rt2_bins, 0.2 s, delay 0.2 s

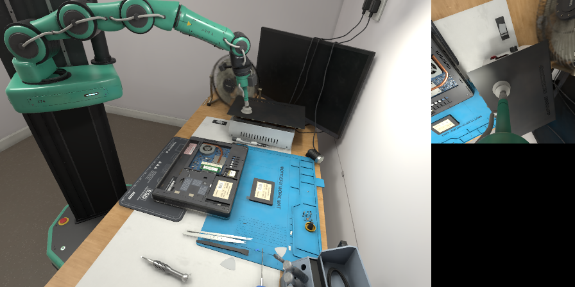R 258 649 121, 3 24 -97, -46 86 20, 0. Camera 932 135 548, -72 39 -57, 46 89 3

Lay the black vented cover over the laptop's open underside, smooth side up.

0 128 128 128 128 127 126 255
